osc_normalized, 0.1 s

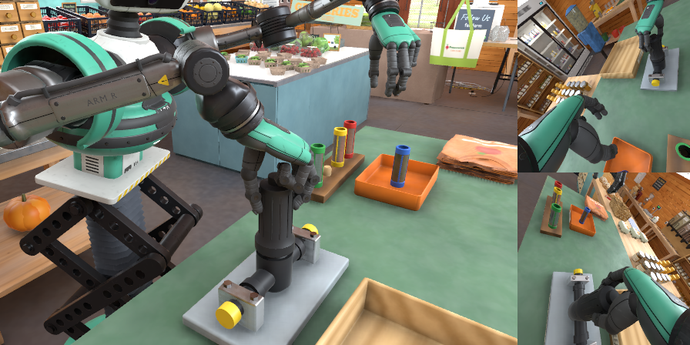R 444 -290 169, -1 0 -100, 82 58 -1, 40, tips 14 19 124, 24 73 125, 7 73 125, -10 43 56, -22 42 51. L 592 49 270, 1 0 -100, -46 89 -1, 56, tips 15 -11 124, 23 -82 126, 6 -82 126, -10 -40 66, -21 -39 59. Base. Camera 534 -776 441, -21 88 -42, 97 23 0

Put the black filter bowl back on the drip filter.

[0.000, -0.001, 0.002, -0.003, 0.008, -0.321, 0.49, 0.007, 0.000, 0.000, 0.000, 0.000, 0.000, 0.000, 0.001, 0.006, 0.000, 0.000, 0.000, 0.000, 0.000, 0.000, 0.000, 0.000, 0.000, 0.000, 0.000, 0.000, -0.17, 0.000, 0.000, 0.000, 0.000, 0.000, 0.000, 0.000, 0.000, 0.000, 0.000, 0.000, 0.000, 0.000, 0.000, 0.000, 0.000, 0.000, 0.000]
